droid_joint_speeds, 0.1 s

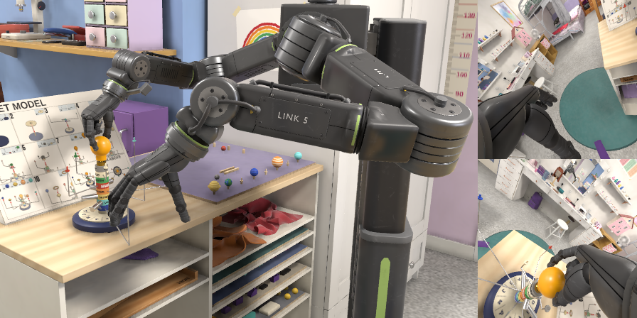R joints 62 25 -66 94 57 -66 14, 549 7 198, 0 0 -100, 66 75 0, 18, tips -5 17 104, 30 58 105, 5 38 58, -8 35 51, -18 34 47. L joints 115 134 -113 134 66 -62 14, 287 471 216, 0 0 -100, -99 -17 0, 81, tips 13 10 103, 18 -89 104, 3 -90 105, -11 -90 102, -24 -88 86. Torso joints 809. Base. Camera 58 1223 525, 13 -95 -27, -99 -14 2

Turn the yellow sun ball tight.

[0.00, 0.00, 0.00, 0.00, 0.00, 0.00, 0.00, 0.93, 0.022, -0.016, -0.005, -0.010, 0.007, -0.004, 0.000, 0.000, 0.000, 0.000, 0.000, 0.000, 0.000, 0.000, 0.000, 0.00, 0.00, 0.00, 0.00, 0.00, 0.00, 0.00, 0.00, 0.000, 0.000, 0.000, 0.000, 0.000, 0.000, 0.000, 0.000, 0.000, 0.000, 0.000, 0.000, 0.000, 0.000, 0.000, 0.000, 0.000, 0.000, 0.00]
